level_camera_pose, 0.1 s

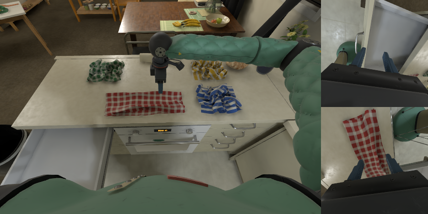R 1 476 461, 0 100 0, 0 0 -100, 64. L -620 560 -23, 0 96 27, -2 -27 96, 50. Base. Head 0 55. Camera 1582, 0 82 57, 100 0 0
R500619365500600500500500400064 L345640244500596527498473596050 B500500500 E500500

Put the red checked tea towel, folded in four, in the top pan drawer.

L345641246500596529499471596050
